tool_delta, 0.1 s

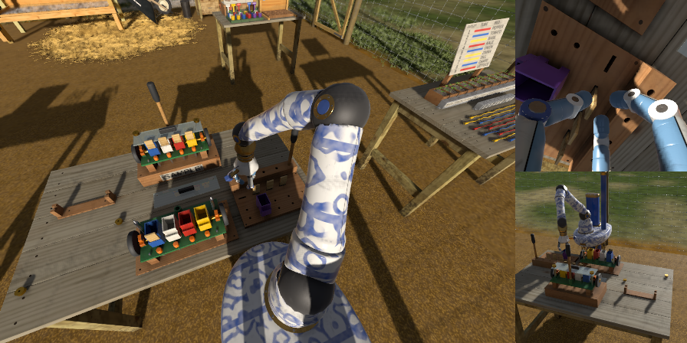R -43 655 488, -1 100 0, -35 0 94, 23, tips 0 -20 147, 17 10 146, -17 10 146. Base. Camera 784, 0 77 64, 100 0 0

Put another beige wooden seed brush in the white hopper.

R472505512500500500501t500499500i500500500m501500500 B500500500
